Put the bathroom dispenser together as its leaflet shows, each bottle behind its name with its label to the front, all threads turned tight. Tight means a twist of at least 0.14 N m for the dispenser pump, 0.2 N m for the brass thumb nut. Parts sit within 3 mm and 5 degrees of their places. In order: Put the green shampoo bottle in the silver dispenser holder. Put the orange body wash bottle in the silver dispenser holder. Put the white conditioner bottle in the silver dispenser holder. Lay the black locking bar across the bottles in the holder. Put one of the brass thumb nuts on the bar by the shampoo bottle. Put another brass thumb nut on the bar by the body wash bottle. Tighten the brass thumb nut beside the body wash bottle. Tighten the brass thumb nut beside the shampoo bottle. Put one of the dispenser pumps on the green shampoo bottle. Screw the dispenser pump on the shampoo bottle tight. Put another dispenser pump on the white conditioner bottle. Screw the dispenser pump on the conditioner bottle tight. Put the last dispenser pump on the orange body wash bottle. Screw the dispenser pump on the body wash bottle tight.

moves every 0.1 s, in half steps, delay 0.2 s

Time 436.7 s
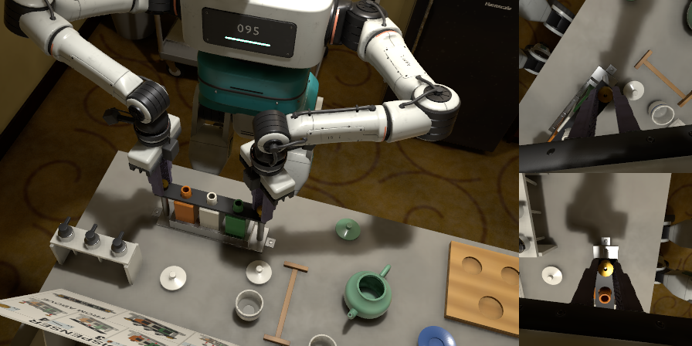C553 R458745420500600500549500587026e398664464 L513745405499600500543500410025e588675418

R498500501501620502500 L504500500500618500500
R498500501500620500500e508480502 L503500498499620498500
R498500501500618500500 L503500498499620498500
R498502501500618500500e511476503 L503500498499618498500
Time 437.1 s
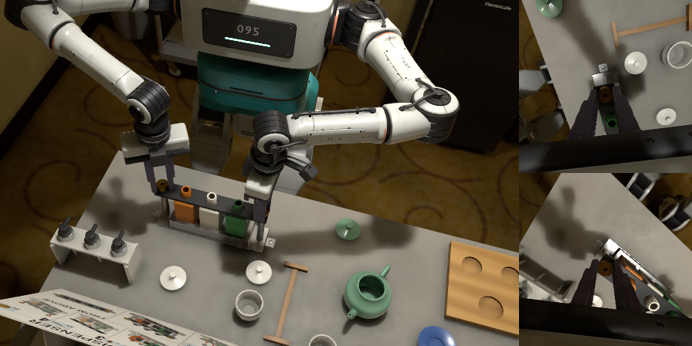C553 R458745420500600500599500515026e400660464 L513745405499600500456500410025e588677418

R498502501500620500500 L503500498500618500500
R500502500500620500500 L502500496500620500500e500502500
R500502500500620500500 L502500496498620501500
R500502500500618500500e516472504 L502500496498618501500
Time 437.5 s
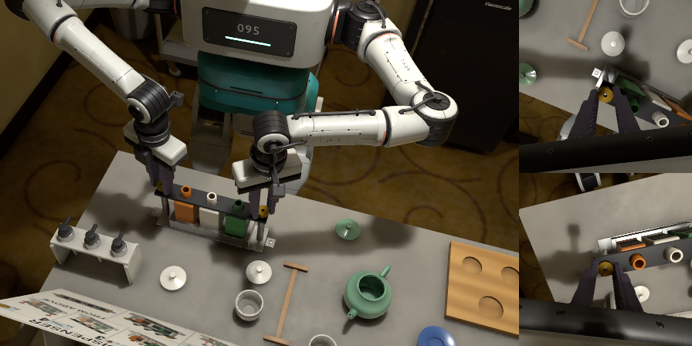C553 R458745420500600500581500441026e402655465 L513745405500600501406500467025e588679418

R500502500500616500500 L501500497498614501500
R500502500500598500500 L501500497500598500500
R500500500500574500500 L501500497500574500500
R500500500500542500500 L501500497500542500500
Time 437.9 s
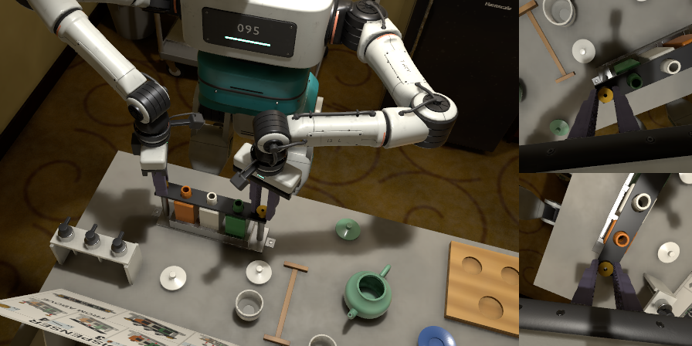C553 R458745420500600500496500400025e406649466 L514745405500600500420500560025e588680418

hold
hold
hold
R500500500500500500513 L499500498498498501512
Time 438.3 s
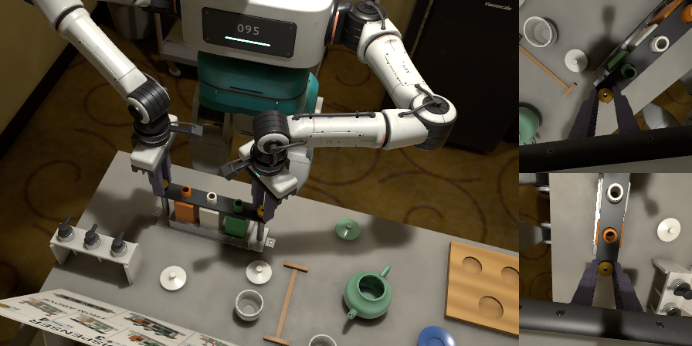C553 R458745420500600500470500404025e407647466 L514745405500600500439500579025e588682418

hold
hold
L499500498500500500500
hold
hold
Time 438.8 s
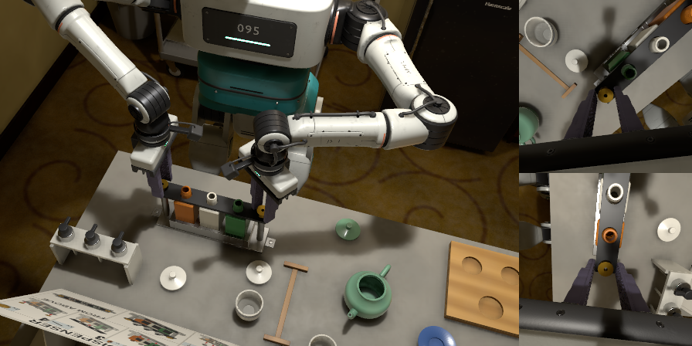C553 R458745420500600500470500405038e407647466 L514745405500600500438500578038e588682418

R500500500500472500500 L500500500500472500500e498490501
R500500500500424500500e489516497 L500500500500426500500
R500500500500392500500 L500500500500392500500
R500500500500384500500 L500500500500382500500
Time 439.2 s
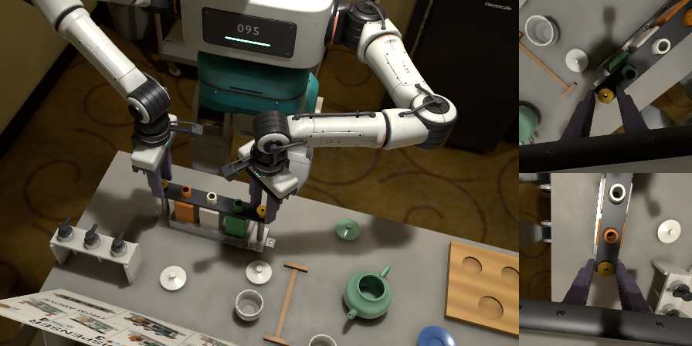C553 R458745420500600500478500402038e407648466 L514745405500600500432500573037e588681418

R500502500500382500500 L500502500500382500500
R500500500500380500500e486522496 L500500500500380500500e499492503
R500500500500380500500 L500500500500380500500
R500500500500382500500 L500498500500382500500
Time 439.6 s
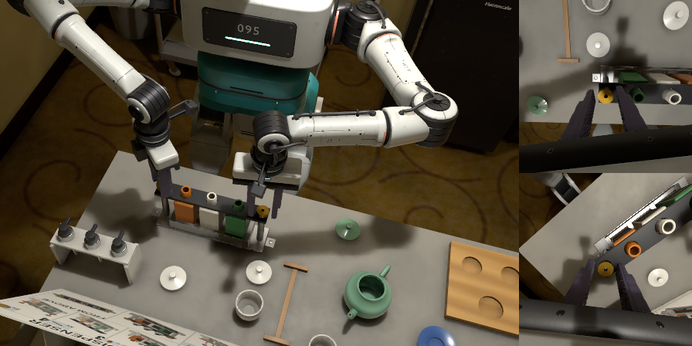C553 R458745420500600500549500413038e403653465 L514745405500600500400500509037e588680418

R500500500500382500500 L500500500500382500500e498492501
R500500500500380500500e493514500 L500500500500380500500
R500500500500380500500 L500500500500380500500
R502500499500382500500 L500500500500380500500
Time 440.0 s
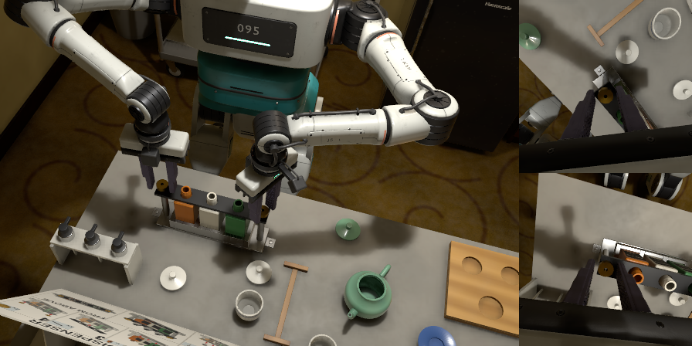C553 R458745420500600500600500495038e400658465 L514745405500600500439500421037e588678418

R500502500502382499500 L500500500500382500500e498490501
R500500500500380500500 L500500500500382500500
R500500500500380500500 L500500500500380500500
R500500500500382500500e496512498 L500500500500380500500e497490502
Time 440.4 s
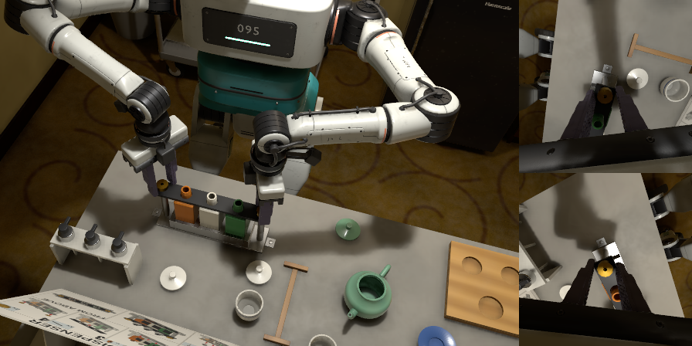C553 R458745420500600500574500567038e399662464 L514745405500600500513500401037e588676418

R500500500500382500500 L500500500500382500500
R500500500500380500500 L500500500501382502500e499486503
R500500500500380500500 L501500502501380502500
R500500500500382500500e497508499 L500500500500380500500
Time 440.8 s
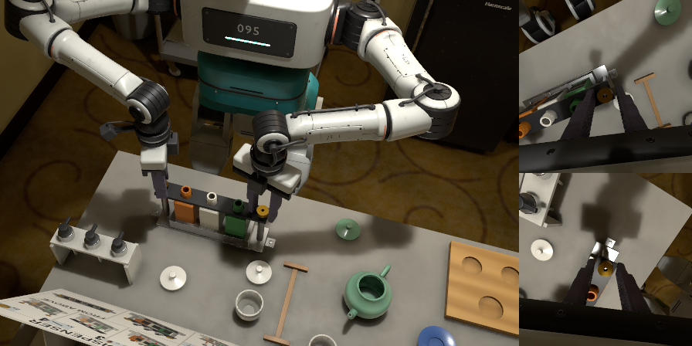C553 R458745420500600500483500599038e398666464 L514745405500600499591499458037e587674419

R500500500500382500500 L500500500500382500500
R500500500500380500500 L500500500500382500500
R500500500501392502500 L500500500500392500500e499488503
R500500500501414502500 L500500500500412500500
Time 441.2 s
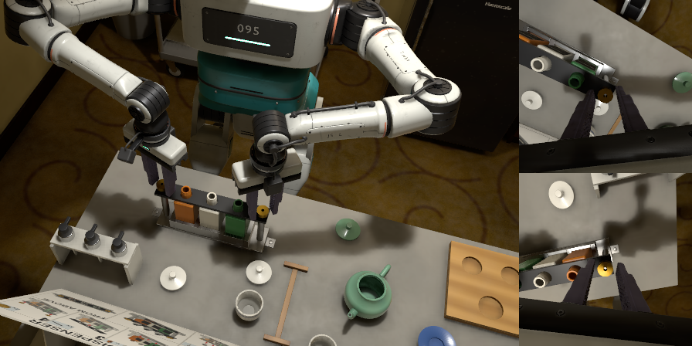C553 R458745420500600500413500548038e397669463 L514745405500600500590500544037e587672419

R500500500500442500462 L500500500500442500462
R500500500500474500500 L500500500500474500500
hold
R500500500
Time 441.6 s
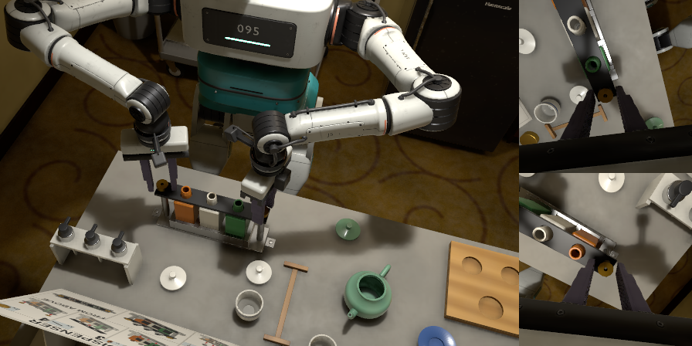C553 R458745420500600500401500485038e397671463 L514745405500600500544500590037e587670419

hold
hold
R500500500500526500500e499490503 L500500500500528500500
R500500500500574500500 L500500500500574500500
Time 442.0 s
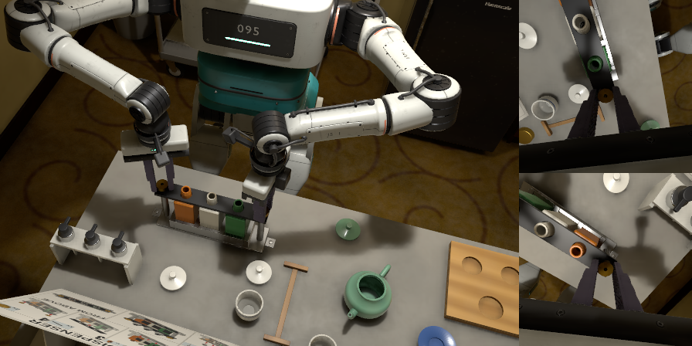C553 R458745420500600500402500483025e397671463 L514745405501600500542500591026e587670419

R500500500500608500500 L500500500501608502500e504506500
R500502500500618500500 L500500500501618502500
R500502500500620500500 L500500500500618500500
R500502500500620500500e504484502 L500500500500618500500
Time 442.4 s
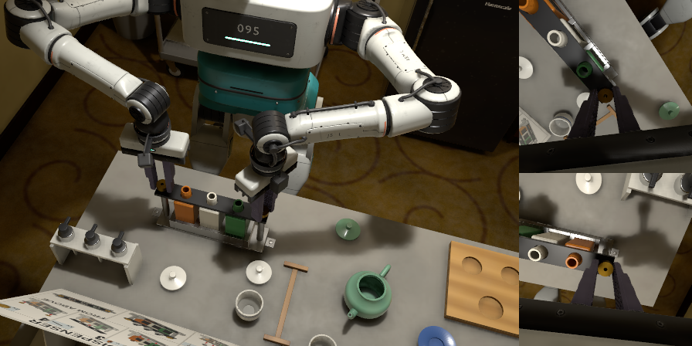C553 R458745420500600500404500530025e397669463 L514745405500600500579500562026e587671419

R500502500500618500500 L500500500500620500500
R500502500500618500500 L500500500500620500500e502508499
R498502501500620500500 L502500499500620500500
R498502501500620500500e507484500 L502500499500620500500
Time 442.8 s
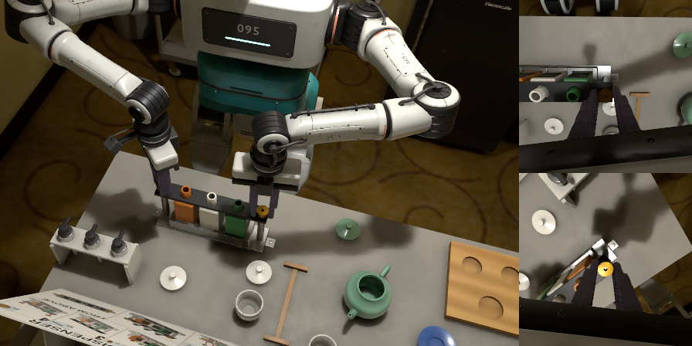C553 R458745420500600500463500593025e398667463 L514745405500600500597500477026e587674419

R498502501500620500500 L502500499500618500500
R498502501501618502500 L502500499500618500500e502508499
R498502501501618502500 L502500499500620500500
R498502501500620500500e508478502 L502500499500620500500e502504503
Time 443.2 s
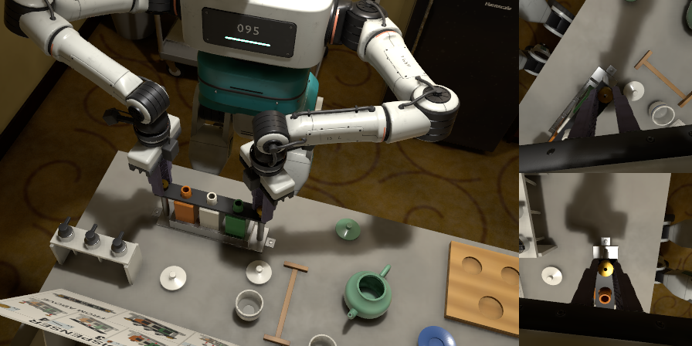C553 R458745420500600500550500587025e398663464 L513745405500600500543500410026e587676418

R500502500500620500500 L502500499500618500500
R500502500500620500500 L502500499500618500500
R500502500501620502500 L502500499500620500500e500504500
R498502501500618500500e513478502 L502500499500620500500
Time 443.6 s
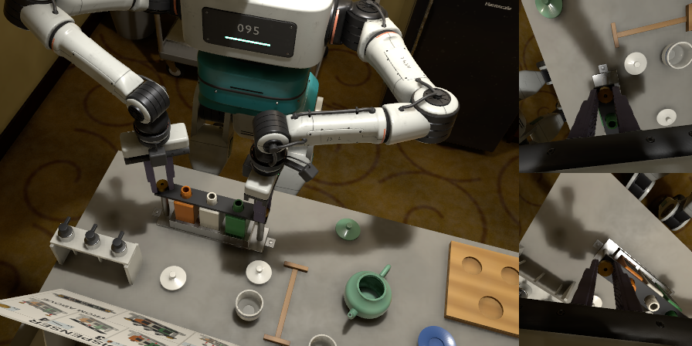C553 R458745420500600500599500515025e400659464 L513745405500600500457500410026e588678418

R498502501500618500500 L502500499500620500500
R500502500500620500500 L502500499500618500500
R500502500500620500500e517474502 L501500497500618500500
R500502500500618500500 L501500497500620500500
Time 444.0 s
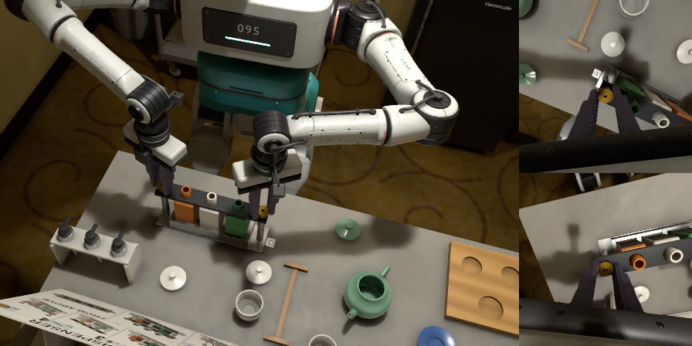C553 R458745420500600500574500433025e402655465 L514745405500600500402500478026e588679418

R500502500500608500500 L501500497500608500500
R500502500502590499500 L502500499500588500500e500500500
R500502500502560499500 L502500499499560498500
R500500500500528500500 L502500499499530498500
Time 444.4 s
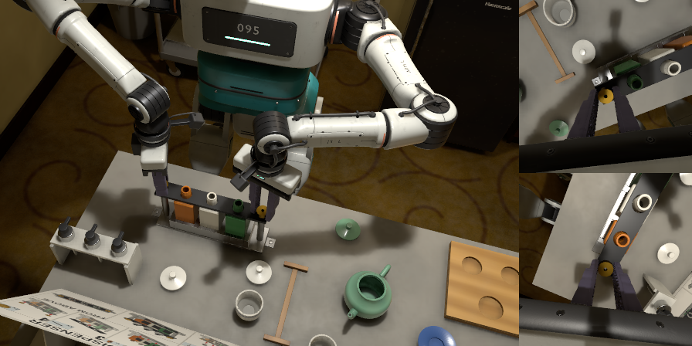C553 R458745420500600499507499400025e405649466 L514745405500600500414500552026e588681418

hold
hold
L502500499500502500512
hold
